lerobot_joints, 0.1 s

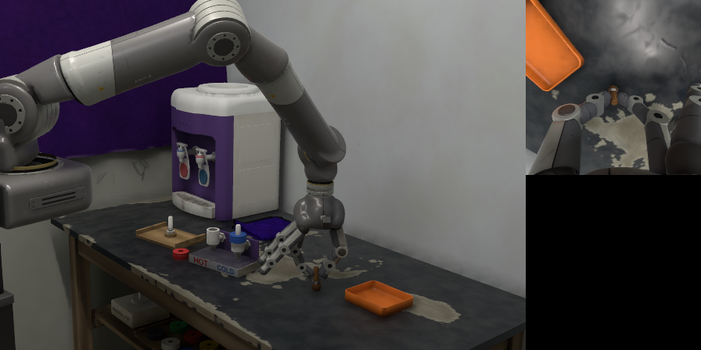R joints 53 63 35 86 -60 53 -145, 598 -297 53, 0 0 -100, -66 75 0, 8, tips 0 -16 176, 30 121 160, 0 15 178, -30 121 159. Torso joints 830. Base. Camera -641 -1147 635, 75 61 -24, 64 -77 2
{"j1.pos": 52.6, "j2.pos": 62.9, "j3.pos": 35.2, "j4.pos": 86.3, "j5.pos": -59.9, "j6.pos": 53.4, "j7.pos": -144.9, "grip.pos": 5, "thumb_x.pos": 0.0, "thumb_y.pos": -15.7, "thumb_z.pos": 175.9, "index_x.pos": 30.3, "index_y.pos": 121.1, "index_z.pos": 160.2, "middle_x.pos": 0.0, "middle_y.pos": 15.3, "middle_z.pos": 177.7, "ring_x.pos": -30.3, "ring_y.pos": 121.4, "ring_z.pos": 159.5, "t1.pos": 830.1, "forward.pos": 0.0, "left.pos": 0.0, "turn_left.pos": 0.0}

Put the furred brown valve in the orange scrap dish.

{"j1.pos": 52.6, "j2.pos": 62.9, "j3.pos": 35.3, "j4.pos": 86.3, "j5.pos": -59.8, "j6.pos": 53.5, "j7.pos": -144.9, "grip.pos": 0, "thumb_x.pos": 0.0, "thumb_y.pos": -5.1, "thumb_z.pos": 171.2, "index_x.pos": 30.3, "index_y.pos": 113.8, "index_z.pos": 166.0, "middle_x.pos": 0.0, "middle_y.pos": -0.9, "middle_z.pos": 170.5, "ring_x.pos": -30.3, "ring_y.pos": 113.5, "ring_z.pos": 165.4, "t1.pos": 830.2, "forward.pos": 0.1, "left.pos": 0.0, "turn_left.pos": 0.0}
